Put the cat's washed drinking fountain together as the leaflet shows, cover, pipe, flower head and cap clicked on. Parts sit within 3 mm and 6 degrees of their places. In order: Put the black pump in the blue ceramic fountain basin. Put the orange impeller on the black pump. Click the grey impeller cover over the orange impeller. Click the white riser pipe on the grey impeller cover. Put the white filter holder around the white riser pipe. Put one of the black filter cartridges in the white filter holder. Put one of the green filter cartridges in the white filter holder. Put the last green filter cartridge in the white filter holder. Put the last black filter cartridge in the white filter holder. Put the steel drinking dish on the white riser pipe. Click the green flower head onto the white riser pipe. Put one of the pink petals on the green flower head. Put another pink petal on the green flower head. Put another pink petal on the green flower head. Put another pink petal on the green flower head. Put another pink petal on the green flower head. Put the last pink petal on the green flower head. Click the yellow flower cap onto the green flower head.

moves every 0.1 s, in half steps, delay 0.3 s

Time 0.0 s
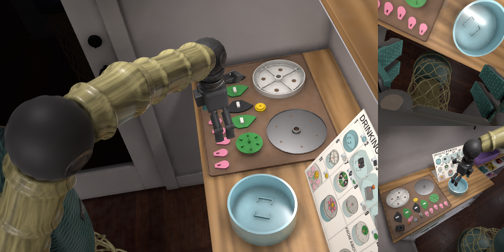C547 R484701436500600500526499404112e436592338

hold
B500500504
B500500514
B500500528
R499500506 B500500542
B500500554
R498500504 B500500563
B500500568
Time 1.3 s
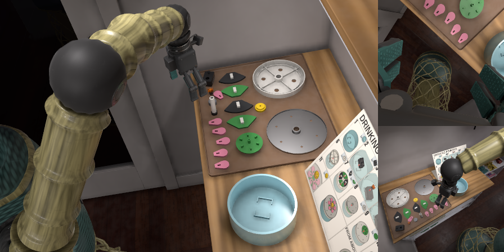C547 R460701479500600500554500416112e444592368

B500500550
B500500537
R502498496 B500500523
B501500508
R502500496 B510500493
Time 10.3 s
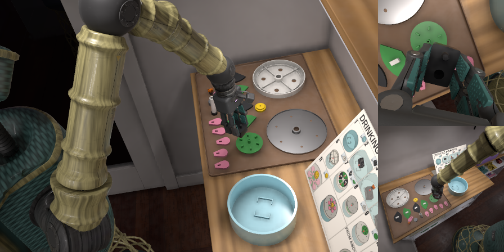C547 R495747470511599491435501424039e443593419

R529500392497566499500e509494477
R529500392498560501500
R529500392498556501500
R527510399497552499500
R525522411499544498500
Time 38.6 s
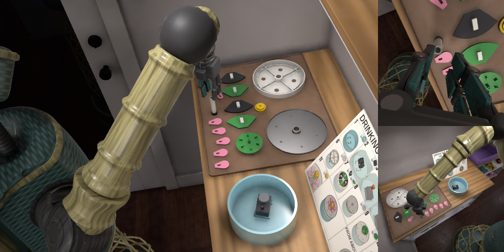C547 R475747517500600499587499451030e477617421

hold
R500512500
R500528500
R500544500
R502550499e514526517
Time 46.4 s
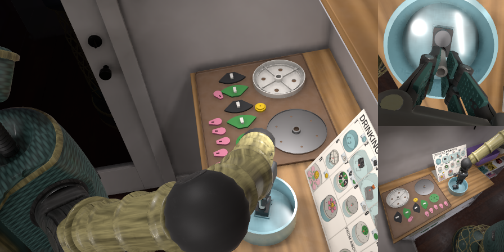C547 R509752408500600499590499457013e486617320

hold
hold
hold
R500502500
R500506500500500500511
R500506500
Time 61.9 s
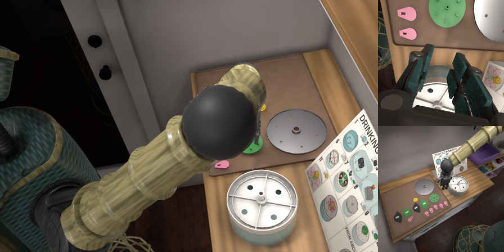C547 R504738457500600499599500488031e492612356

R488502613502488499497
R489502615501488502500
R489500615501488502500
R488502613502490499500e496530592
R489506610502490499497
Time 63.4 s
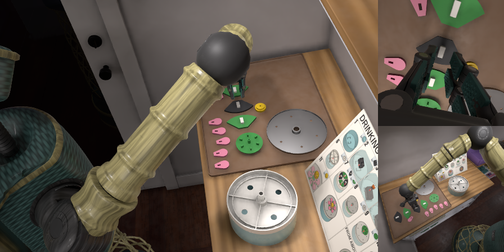C547 R497760524500600499599500510025e493636423

R500500500
hold
hold
hold
hold
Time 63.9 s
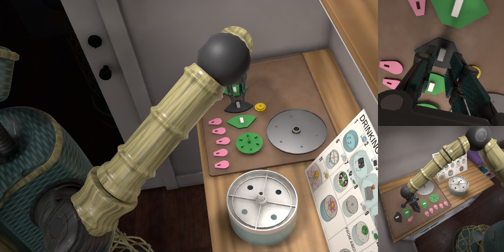C547 R497762524500600500599500510025e493638425

R502500499
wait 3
R497510499
R500522500
R500536500e510522508
R500542500501500502500
R500536500
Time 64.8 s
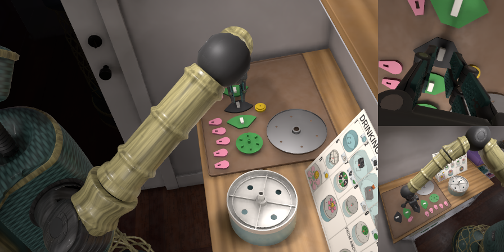C547 R497763524500600500599500510025e493638425

R500526500
R498514501
hold
hold
R500498500500500500475
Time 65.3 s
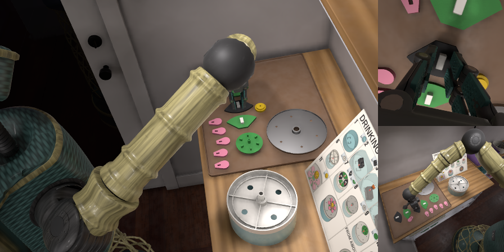C547 R498773524499600500599501510025e495644427

hold
hold
hold
hold
hold
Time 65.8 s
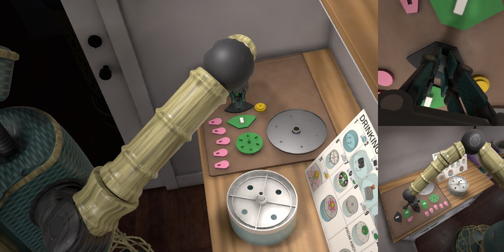C547 R498773524500600500599500510011e495644427

R497484499
R499464498
R500432500
R500408500e491458468
R501394497e489452462
R501394490e490450459
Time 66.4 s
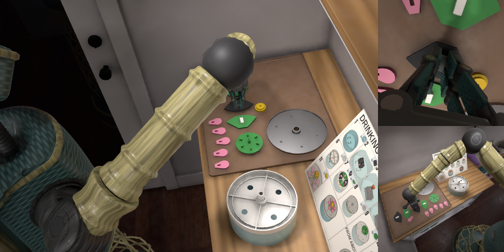C547 R498770524500600500599500510011e495641426

R502404467500498500500e494450444
R506422441500496500500e502452427
R513450415500494500500e511462411
R515478396498492501500e517472405
R516496389498492501500e519480401
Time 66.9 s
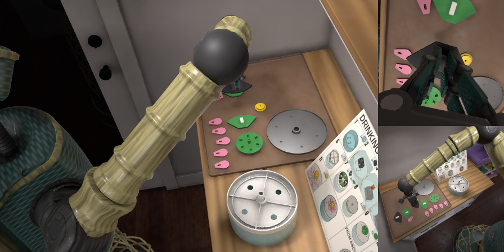C547 R498743521500600500599500511011e492628415

R517498391498490501500e519484401
R514500390497490499500e518488400
R516500389497490499500
R516500389498488501500
R514502387498488501500
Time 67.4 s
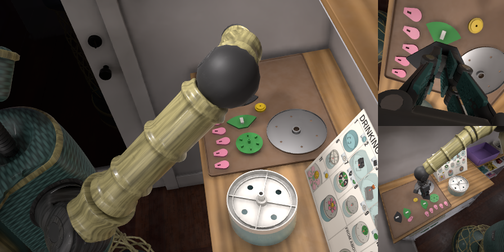C547 R502736494500600501598500518011e496620388

R514502387497488499500e507508390
R516500389497486499500
R517500391498486501500
R517500391498488501500
R516500389497488499500e494528382
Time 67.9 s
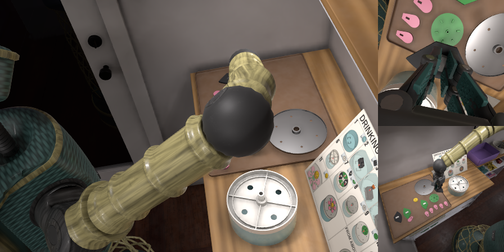C547 R506736464500600500596500529011e499620359

R516500389497488499500
R516500389497490499500
R516500389499490498500e478548376
R516500389497490499500e476560372
R516504389497490499500
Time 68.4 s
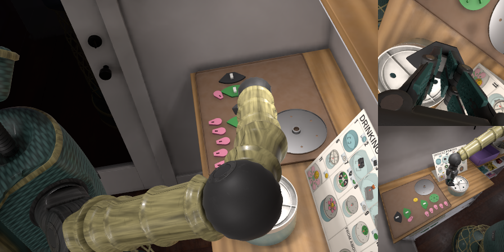C547 R510736434499600500592501540011e498626326

R514516405497492499500
R511528426497494499500
R509542448e492550452
R504552466e502540474
R502550482e508526490
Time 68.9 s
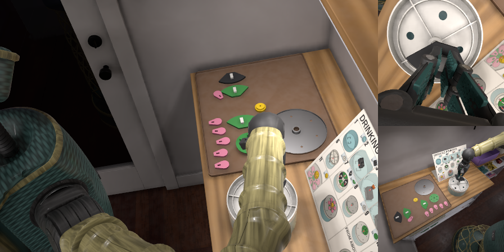C547 R514738405499600501588500548011e491643293

R500538493
R500520500
hold
hold
hold
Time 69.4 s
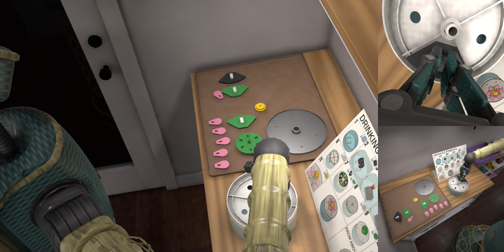C547 R515750396499600499587501549011e491653286

hold
R498506501
R500512500501500502500
R500514500
R500514500
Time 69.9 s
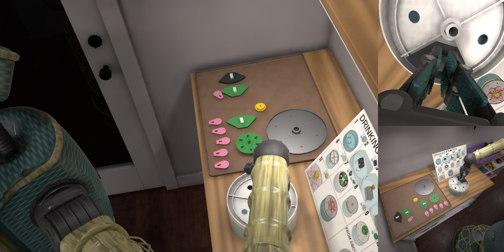C547 R515751396500600499587501549011e491653286

R498512501
R498510501
R498506501
hold
hold
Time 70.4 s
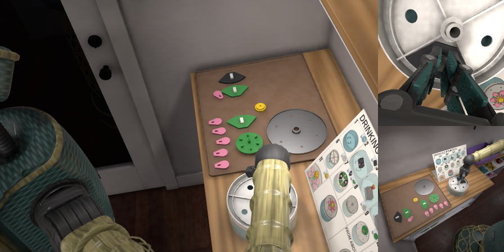C547 R515755396499600500587501549011e492654287

R498502501500500500510
hold
hold
hold
R500490500e498504494
R500474500e493500490
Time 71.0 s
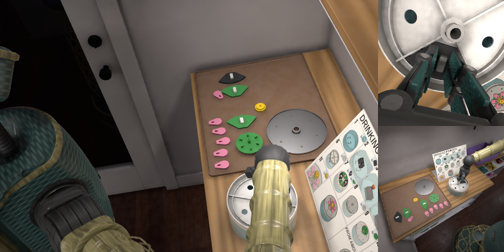C547 R515755396499600500587501549021e492654287

R498452508e489484498
R494426520e488464510
R492422546e498442537
R489440577500504500500e514424579
R487468600500508500500e526422608
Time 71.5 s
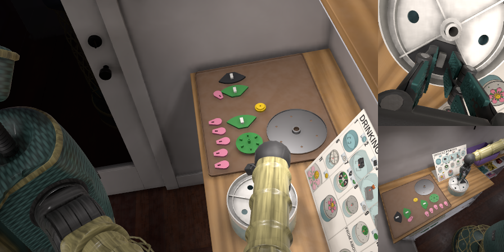C547 R515750397499600500587501549021e491653286

R486488613500508500500e530430622
R484498614500508500500e529440627
R483502612503508501500e525452625
R483500612503510501500e520460621
R484500614503510501500e517468620
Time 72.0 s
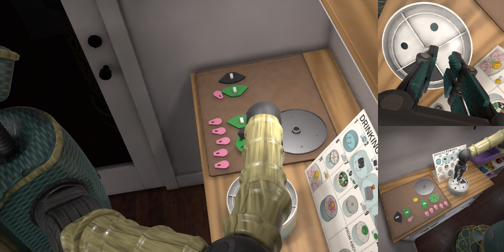C547 R512737418499600499589501546021e495634308

R486502613502510499500e512476619
R486502613502510499500e508480617
R484500611503512501500e503486613
R484500614503512501500e499490611
R486500613502512499500e496496610
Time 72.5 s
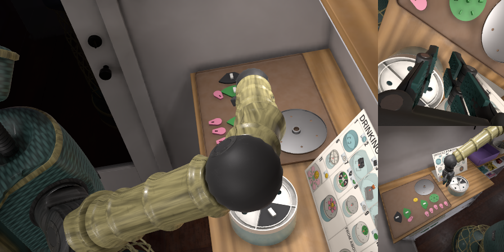C547 R508737448499600499593501538021e499623343

R486500613502512499500e494500607
R486500613502512499500e490502605
R486502613502510499500e488508606
R486502613502510499503e486512603
R486500613502510499500
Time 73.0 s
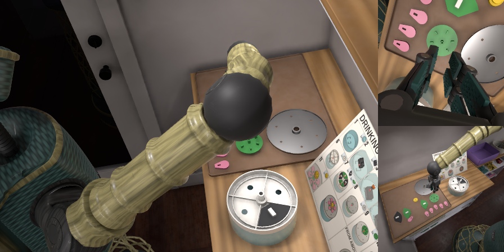C547 R504737479500600499596501527021e499620374

R487500611503510501500
R486500613503510501500
R487500611502510499500e477528596
R486502613502510499500e476534595
R487510604502508499500e476538590
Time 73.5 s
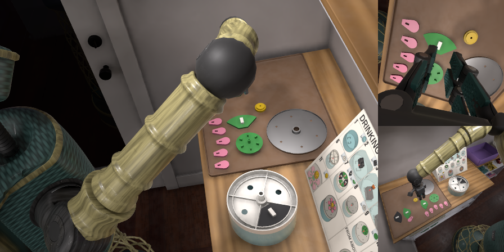C547 R500737509499600499598501518024e494624403

R488522591502506499500e477542582
R492542572e486544569
R497564550502502499500e495548554
R500578529e502546539
R502586511e506544527
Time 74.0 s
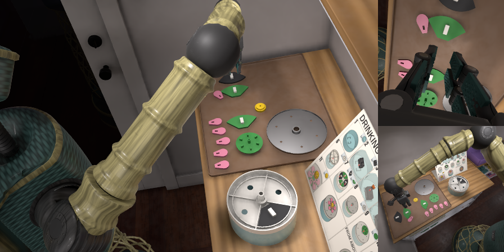C547 R496739537499600499599501511024e488633428

R503578501e508536519
R502558499e506526513
R500532500e504514507
R499512498e501506502
hold
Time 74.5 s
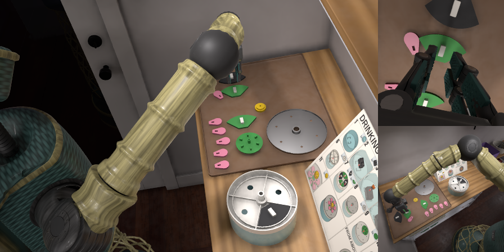C547 R495759545500600499599500510024e488645439

hold
hold
R501510502
R501522502
R499534503
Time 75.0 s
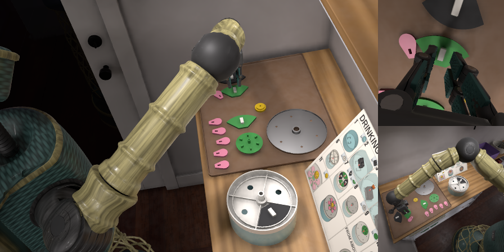C547 R495763545500600500599500510024e488647440

R498538501
R500534500
R502526499
R500514500
hold
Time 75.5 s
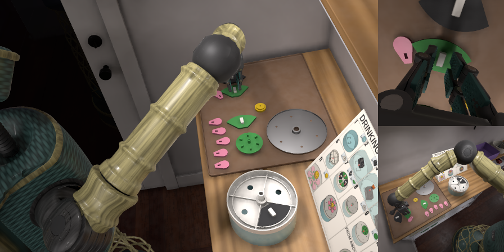C547 R495769545500600500599500510024e488651442

hold
R499498498500500500476
R500500500
R500500500
hold
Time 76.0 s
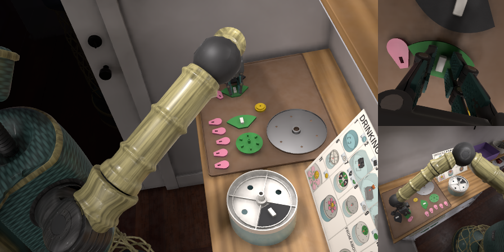C547 R495773545500600500599500510024e488653443

hold
hold
R500486500e503494493
R500466500e502484489
R500436500e497466481
R499412496e494454473
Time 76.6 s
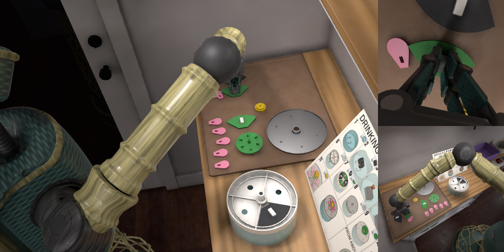C547 R495773545500600500599500510011e489653443

R502402482500502500500e497444459
R506408462500504500500e501438447
R513434432500510500500e508438432
R516462408498518501500e513442422
R520484396498522501500e516450420
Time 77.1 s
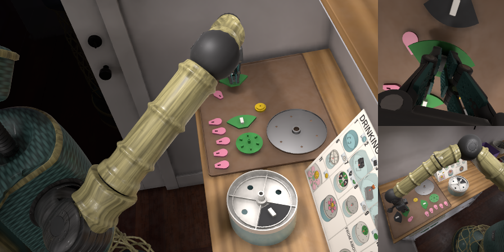C547 R496755543500600500600500509011e488643436

R521494393498524501500e514456419
R521500393498528501500e510460421
R521500393498530501500e507460423
R519500391498530501500e504462423
R519500391498532501500e500464423
